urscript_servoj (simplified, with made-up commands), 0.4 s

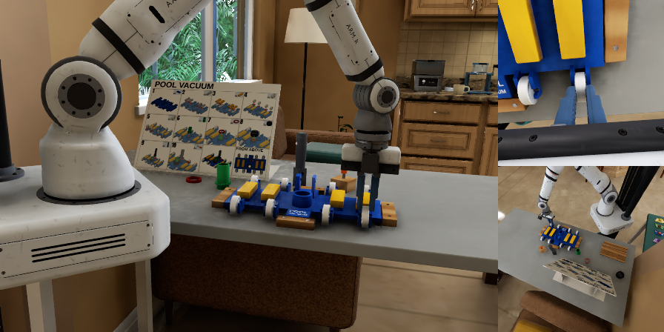R joints 13 41 104 0 35 -59, 580 -115 875, 0 0 -100, 72 -69 0, 13. Torso joints 534. Base. Camera -60 -752 1169, 48 84 -24, 87 -49 2
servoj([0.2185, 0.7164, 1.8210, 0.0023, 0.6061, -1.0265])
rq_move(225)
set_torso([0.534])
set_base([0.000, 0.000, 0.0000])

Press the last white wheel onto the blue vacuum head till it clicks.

servoj([0.2184, 0.7473, 1.8139, 0.0019, 0.5828, -1.0262])
rq_move(255)
